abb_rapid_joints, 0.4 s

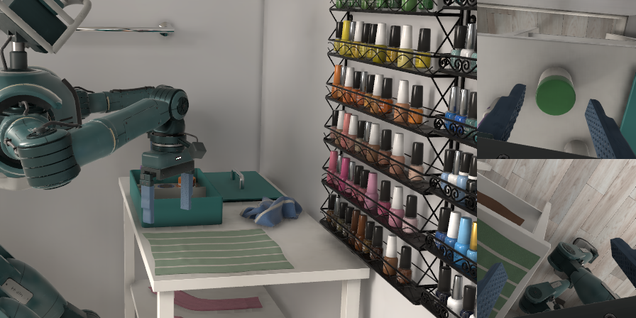R joints 93 84 -79 129 -80 101 -89, 319 -337 868, 0 0 -100, -70 -71 0, 110. L joints 57 71 -47 59 75 -94 65, 438 619 766, 0 0 -100, 99 -14 0, 64. Torso joints 235. Base. Camera 129 -1768 1273, 22 95 -20, 98 -22 2
T_ROB_R: MoveAbsJ [93.1,84.1,-78.8,129.0,-80.4,100.8,-89.5], vmax, fine, tool0;
T_ROB_R: g_MoveTo 110.0;
T_ROB_L: MoveAbsJ [56.7,70.7,-47.0,58.9,75.4,-93.9,65.4], vmax, fine, tool0;
T_ROB_L: g_MoveTo 64.2;
Set_torso [234.9];
Set_base [0.0,0.0,0.0];

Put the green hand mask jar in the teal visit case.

T_ROB_L: MoveAbsJ [54.2,70.2,-47.1,58.4,75.9,-91.1,65.3], vmax, fine, tool0;
Set_base [0.0,-0.3,0.0];
